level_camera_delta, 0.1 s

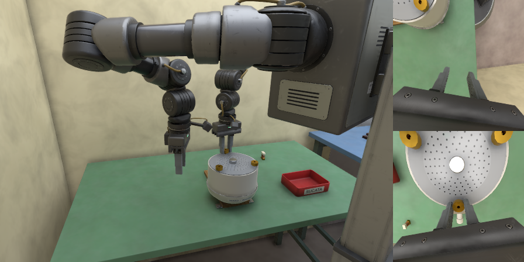R 119 416 896, 0 100 0, -91 0 -42, 25. L -52 369 671, 0 100 0, -13 0 -99, 42. Base. Camera 596, 0 35 94, 100 0 0

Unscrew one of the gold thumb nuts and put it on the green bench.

R500497500500492500475 L500500500 B500500500
